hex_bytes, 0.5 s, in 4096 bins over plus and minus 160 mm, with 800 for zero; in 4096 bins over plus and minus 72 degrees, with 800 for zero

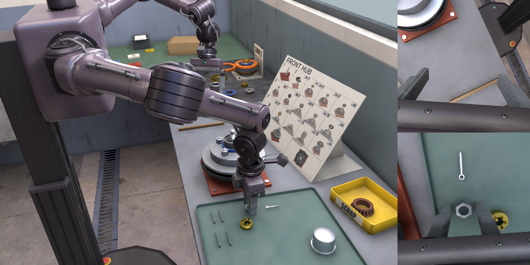R 96 682 751, 0 100 0, 17 0 -99, 40. L -14 517 1176, -12 94 -33, -94 0 35, 110. Base. Camera 705, -4 50 86, 100 7 0

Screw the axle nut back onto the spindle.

8067FB8217FA7F77FFA3380080080080080080000B800800800
